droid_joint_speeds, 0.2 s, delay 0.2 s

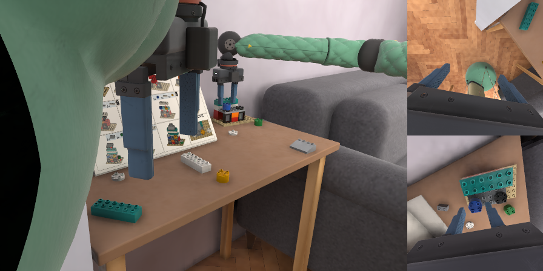R joints 89 45 -86 85 -91 93 -124, 892 -312 832, -1 0 -100, -29 -96 0, 46. L joints 82 93 -54 141 112 -106 76, 407 434 995, 0 0 -100, 41 -91 0, 110. Torso joints 478. Base. Camera 177 645 1113, 62 -71 -34, -75 -66 3

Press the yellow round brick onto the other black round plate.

[0.01, -0.04, -0.03, 0.47, 0.04, -0.02, 0.25, 0.58, 0.00, 0.00, -0.01, 0.00, -0.01, 0.01, 0.00, 0.00, 0.003, 0.000, 0.000, 0.00]
